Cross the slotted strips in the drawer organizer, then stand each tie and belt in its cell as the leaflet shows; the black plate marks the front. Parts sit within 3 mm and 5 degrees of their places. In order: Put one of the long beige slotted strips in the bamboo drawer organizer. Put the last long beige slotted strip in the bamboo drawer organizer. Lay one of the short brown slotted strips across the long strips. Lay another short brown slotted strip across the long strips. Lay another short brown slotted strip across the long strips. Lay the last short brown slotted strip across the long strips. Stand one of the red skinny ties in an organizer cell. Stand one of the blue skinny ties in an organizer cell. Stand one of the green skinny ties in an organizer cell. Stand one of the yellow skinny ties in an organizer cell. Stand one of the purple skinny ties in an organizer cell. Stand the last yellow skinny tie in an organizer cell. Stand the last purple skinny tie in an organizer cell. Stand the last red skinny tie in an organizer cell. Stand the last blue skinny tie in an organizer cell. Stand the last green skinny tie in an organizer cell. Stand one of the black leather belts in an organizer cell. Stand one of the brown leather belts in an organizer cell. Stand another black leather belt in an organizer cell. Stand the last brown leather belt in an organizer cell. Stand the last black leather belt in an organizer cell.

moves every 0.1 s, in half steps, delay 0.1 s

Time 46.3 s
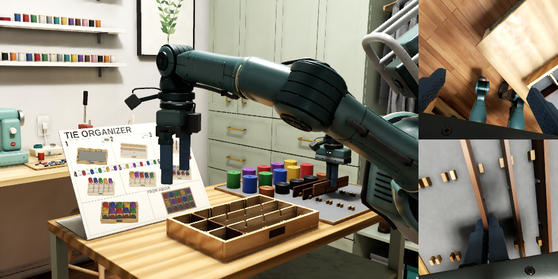C509 R603595629500600499434500575004e674544603 L484551469499600500521500598110e535509415

R438474440498530502500
R427494431500536502500
R427498429500536502500
R429498431500536502500
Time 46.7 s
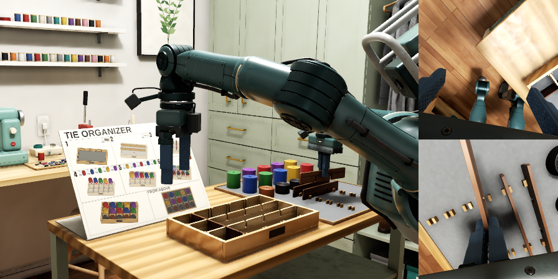C509 R591587617499600499450500586004e666545609 L484551469499600500521500598110e535509415

R431498433500538502500
R433498432500538502500
R433500432498538502500
R433498434498536502500
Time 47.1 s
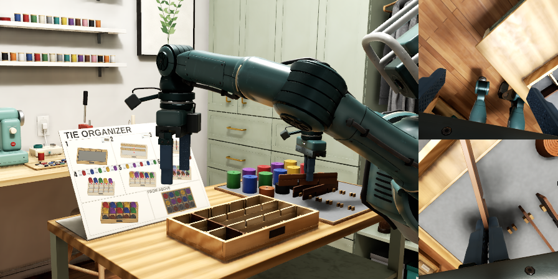C509 R576587602498600500475499597004e650545617 L484551469499600500521500598110e535509415

R433498436500536502500
R433498436500538502500
R433498436500538502500
R435498436500538502500e396508500
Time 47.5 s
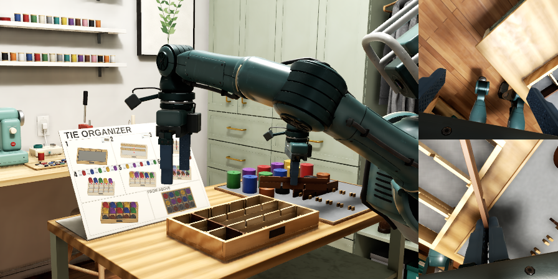C509 R562587588497600501502499600004e629548622 L484551469499600500521500598110e535509415

R435498436500538502500e399504492
R433498436500536502500e398500484
R433498434498536502500
R431498433500536502500
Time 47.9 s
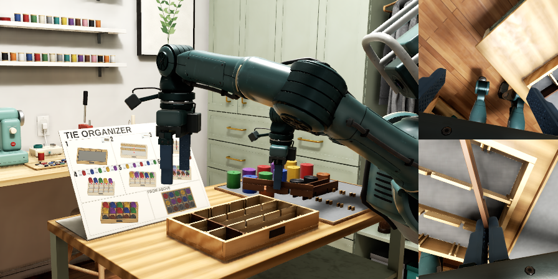C509 R548586573497600502529499596004e606549620 L484551469499600500521500598110e535509415

R431498433500538502500
R431498433500538502500
R431498431500536504500e419476452 Le500500500
R431498431500536504500e422470445
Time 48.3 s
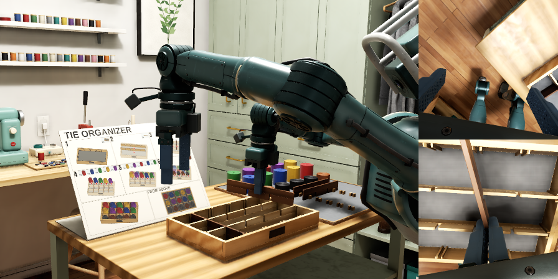C509 R533586558497600503555499584004e584549611 L484551469499600500521500598110e535509415

R433498434498534502500e430484445
R453512454498524502500
R474524477500512502500
R491524491
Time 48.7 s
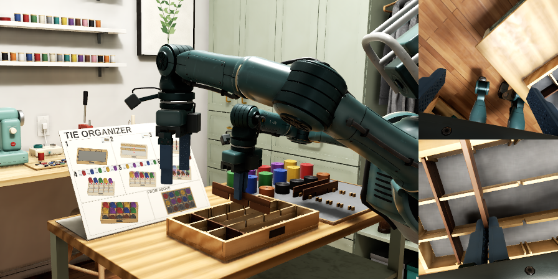C509 R520586545497600504573500569004e570546600 L484551469499600500521500598110e535509415

R498516498
R500508500
hold
hold
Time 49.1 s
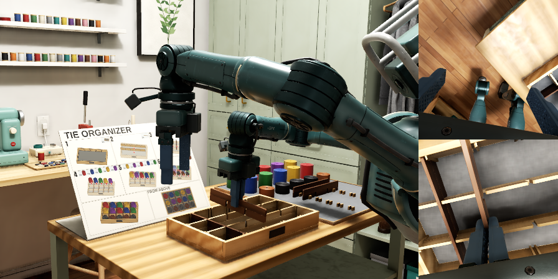C509 R519590544496600504574500567004e569547599 L484551469499600500521500598110e535509415

hold
R500504502
R500506502500502500500
R500510502
R500510500
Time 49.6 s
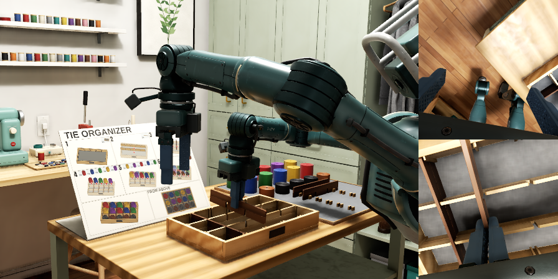C509 R519591544496600504574500567004e569548599 L484551469499600500521500598110e535509415

R500512500
R498512500
R500510500
R502508500
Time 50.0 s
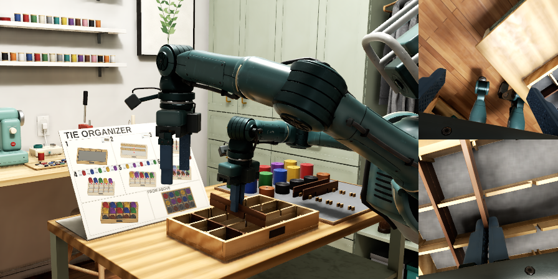C509 R519594544496600504574500567004e569549599 L484551469499600500521500598110e535509415

R502508500
R502508498498500498500
R500508498496500496500
R498510500495500494500
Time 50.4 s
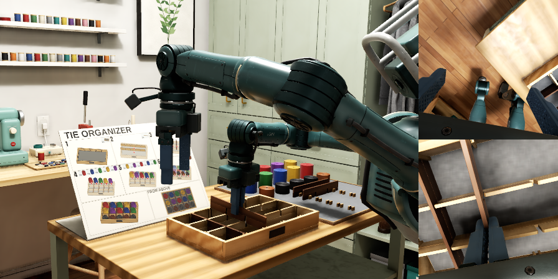C509 R519596544497600503574500567004e569550599 L484551469499600500521500598110e535509415

R500510502496500496500
R500508502496500496500
R500508500
R500512500
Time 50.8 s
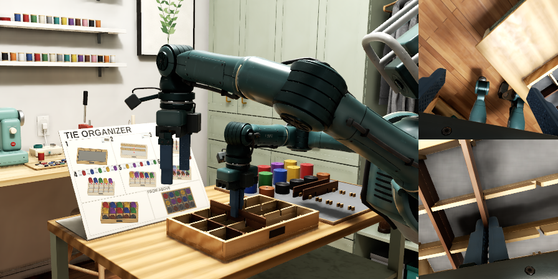C509 R519597544500600499574500567004e569551600 L484551469499600500521500598110e535509415

R500512500
R500512502
R500510500
R500512500
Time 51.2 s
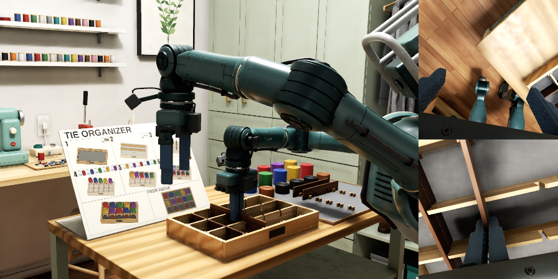C509 R519600544500600499574500567004e570552600 L484551469499600500521500598110e535509415

R500512500
R500512500
R500510500
R500510500
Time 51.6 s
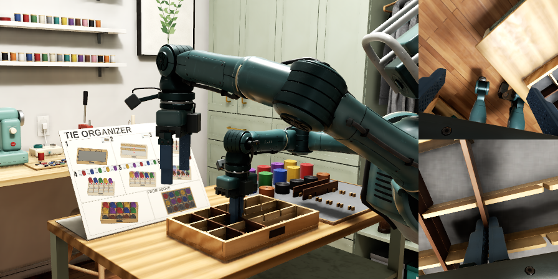C509 R519603544500600500574500567004e570554600 L484551469499600500521500598110e535509415

R500508500
hold
hold
R500500500
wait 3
R500500500500500500516
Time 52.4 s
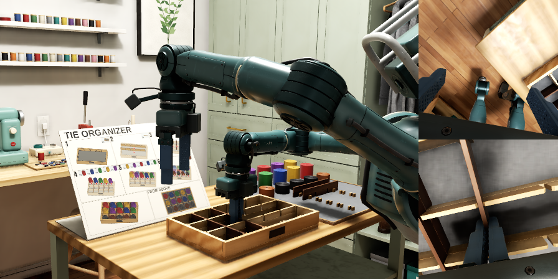C509 R519603544500600499574500567004e570554600 L484551469499600500521500598110e535509415

hold
hold
hold
R500498500
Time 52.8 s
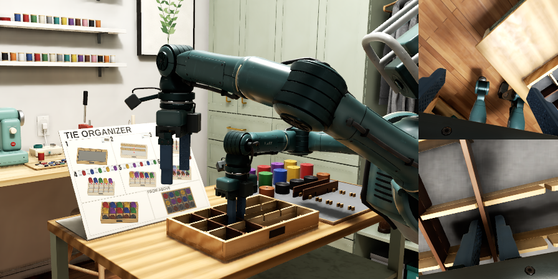C509 R519603544500600499574500567020e570554600 L484551469499600500521500598110e535509415

R500482500
R502462502500498500500
R516448519500490500500
R534446543500482500500
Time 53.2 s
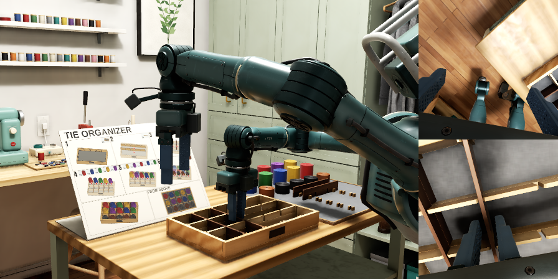C509 R519598544500600499573500568020e570552600 L484551469499600500521500598110e535509415

R555464563500472500500
R566486574500464500500
R568498578500462498500
R568498580500462498503
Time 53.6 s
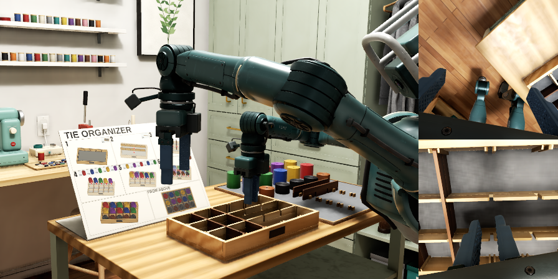C509 R531592559500600499556501583020e582549610 L484551469499600500521500598110e535509415

R566498578500462500500
R566498576500462500500
R566498574500462498500
R564498574500462498500
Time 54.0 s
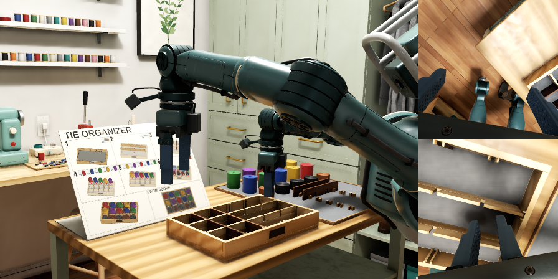C509 R545591576500600499531501595023e603550619 L484551469499600500521500598110e535509415

R564498574500462500500
R564498574500462500500
R564498574500462500500
R563498572500460500500
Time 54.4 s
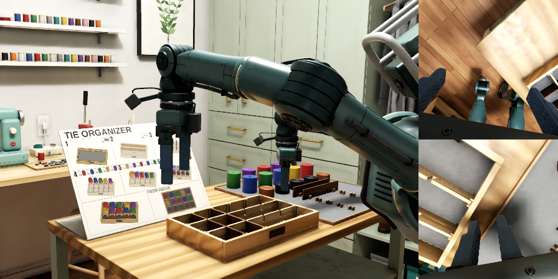C509 R559591592500600499503501600023e625548622 L484551469499600500521500598110e535509415

R564498574502460498500
R564498574502462498500
R566498576500462500500e578496478
R566498576500460500500
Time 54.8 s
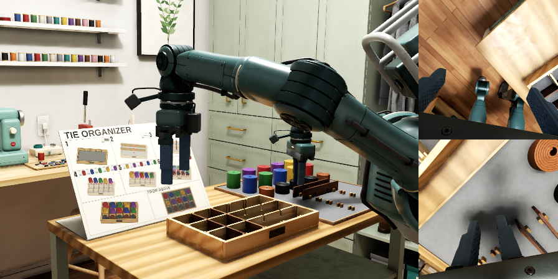C509 R573590608500600499474501597023e645546619 L484551469499600500521500598110e535509415

R566498576500460500500
R566498578500462500500
R568498580500462500500
R568500578500462500500e538502478
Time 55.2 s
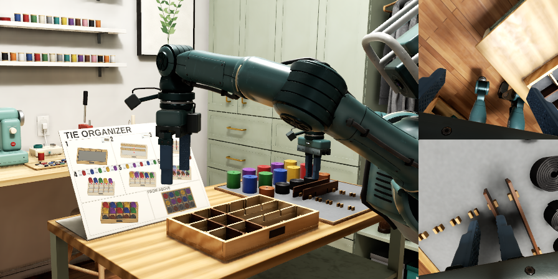C509 R587589625500600499448501585023e660545613 L484551469499600500521500598110e535509415

R552510559502472500500
R530522535502482500500
R514524515
R505518506
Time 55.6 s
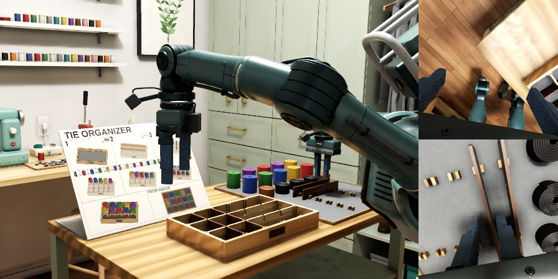C509 R597592637500600499433501574023e666545609 L484551469499600500521500598110e535509415

R500510500
hold
hold
hold
R498512500
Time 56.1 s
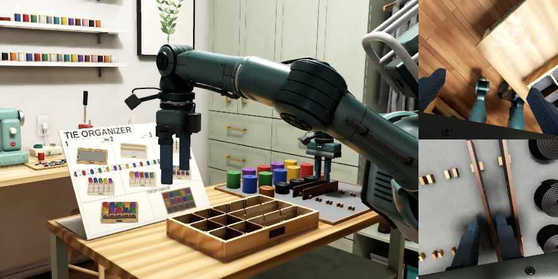C509 R597594637500600499433501574023e667545609 L484551469499600500521500598110e535509415

R498526498
R498534498
R500532500
R500530500
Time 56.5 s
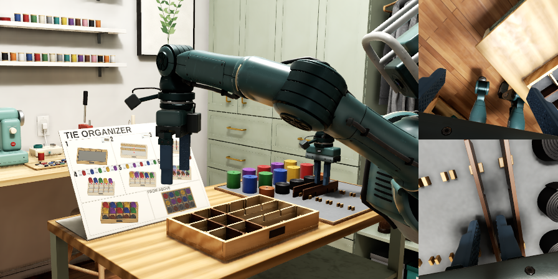C509 R596599637500600499433501574023e667545609 L484551469499600500521500598110e535509415

R500526500
R500516500
hold
hold
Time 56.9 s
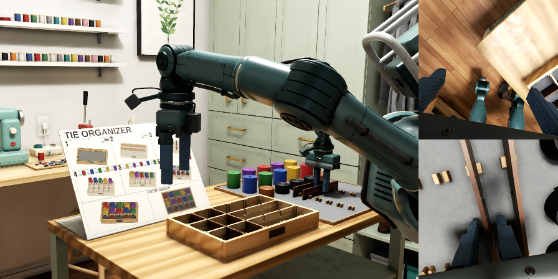C509 R596604637500600499433501574023e667544609 L484551469499600500521500598110e535509415

R500500500500500500477
hold
hold
hold
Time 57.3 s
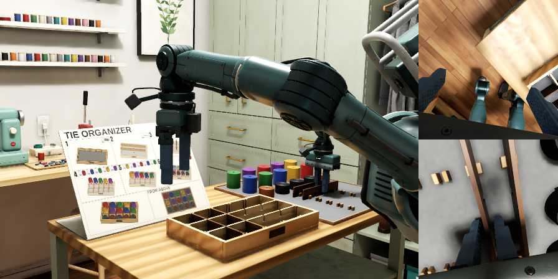C509 R597604637500600499433501574012e667544609 L484551469499600500521500598110e535509415

hold
hold
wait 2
R500478500
R500454498e500506500
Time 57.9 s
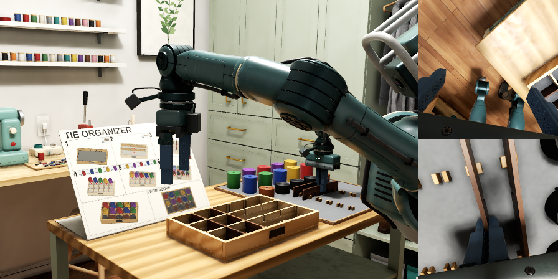C509 R597604637500600499433501574004e667544609 L484551469499600500521500598110e535509415

R495430492500502500500e496508502
R486418483500508500500
R468442463500520500500
R452476442500532500500
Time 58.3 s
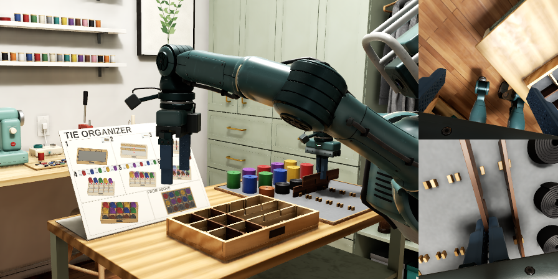C509 R595591635500600499435500576004e666545609 L484551469499600500521500598110e535509415

R445494433500536502500
R445498433500536502500
R445498435498536502500
R445500435498536502500
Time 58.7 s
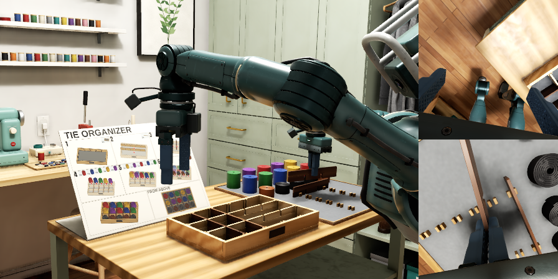C509 R584587621499600500456499590004e659545613 L484551469499600500521500598110e535509415

R447498437500538502500
R449498437500538502500
R450498439500536502500
R448498439500536502500
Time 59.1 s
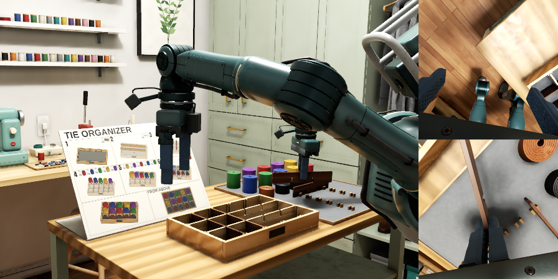C509 R573587607498600500482499598004e648545618 L484551469499600500521500598110e535509415

R448498439498538502500
R450498439498538502500
R450498439500536502500
R450498439500536502500
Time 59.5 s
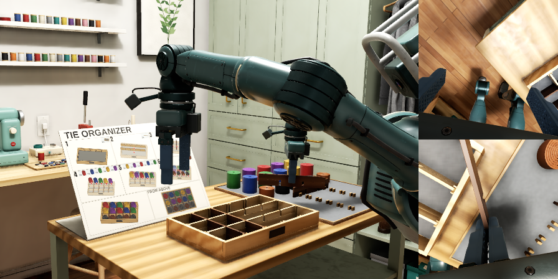C509 R562587594497600501509500600004e632547621 L484551469499600500521500598110e535509415

R450498439500538502500e417500498 Le500500500
R448498439500538502500e415498494
R447498437500536502500e413500491
R447500437500536502500e412502483
